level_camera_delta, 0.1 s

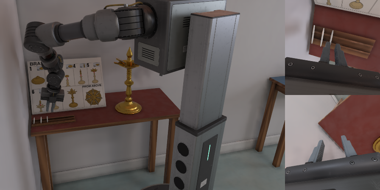R 149 630 1723, -15 95 28, -14 26 -96, 46. L -459 715 1321, -27 95 15, 93 22 31, 13. Base. Camera 1496, 2 42 91, 100 -4 0

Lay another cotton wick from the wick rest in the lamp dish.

R500501500500500500501 L492526498501502501500
